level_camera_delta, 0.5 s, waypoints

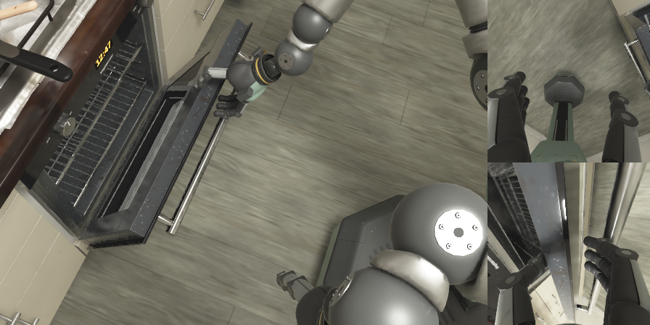R 4 902 564, -67 74 4, 71 66 -26, 56, tips 0 -40 145, 23 32 146, 0 33 147, -23 33 147. L 132 579 31, 0 100 0, -40 0 91, 126, tips 0 76 145, 23 -74 147, 0 -74 147, -23 -74 147. Camera 1578, 8 91 41, 100 -8 0

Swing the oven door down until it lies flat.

R595574465500498506495t500505500i500502500m500501500r500501500 L499500501500500500500
